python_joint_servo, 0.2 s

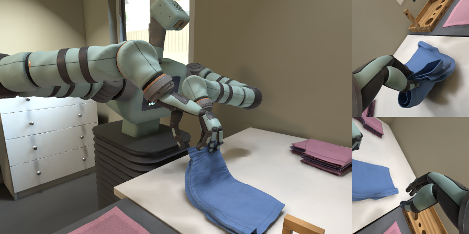R joints 56 94 -29 120 107 -65 34, 517 -281 202, 8 4 -100, 86 50 9, 24, tips 13 21 104, 18 58 105, 3 58 105. L joints 89 20 -65 113 85 -129 132, 443 -93 117, 5 -1 -100, -97 23 -5, 1, tips 13 -29 105, 18 -42 106, 3 -42 106. Torso joints 149. Base. Camera 800 -628 366, -66 71 -23, 73 69 1
right.servo_j([0.986, 1.643, -0.502, 2.087, 1.874, -1.128, 0.597])
right.gripper.move(0.024)
right.move_thumb(0.013, 0.021, 0.104)
right.move_index(0.018, 0.058, 0.105)
right.move_middle(0.003, 0.058, 0.105)
left.servo_j([1.559, 0.343, -1.129, 1.980, 1.479, -2.254, 2.308])
left.gripper.move(0.001)
left.move_thumb(0.013, -0.029, 0.105)
left.move_index(0.018, -0.042, 0.106)
left.move_middle(0.003, -0.042, 0.106)
torso.move(0.149)
base.move(0.000, 0.000, 0.000)

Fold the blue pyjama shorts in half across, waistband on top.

left.servo_j([1.582, 0.343, -1.076, 1.881, 1.508, -2.211, 2.221])
left.gripper.move(0.000)
left.move_thumb(0.017, -0.060, 0.090)
left.move_index(0.015, -0.021, 0.094)
left.move_middle(0.004, -0.031, 0.099)
